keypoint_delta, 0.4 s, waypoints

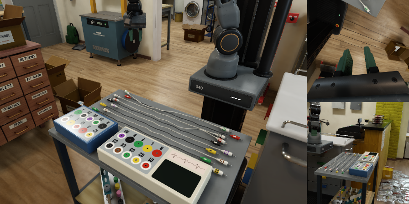R -80 255 976, 1 100 7, -100 1 2, 30. Base. Camera 1372, 0 53 85, 100 -1 0

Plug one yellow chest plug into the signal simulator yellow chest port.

R439584389485500531493500489 B500500500
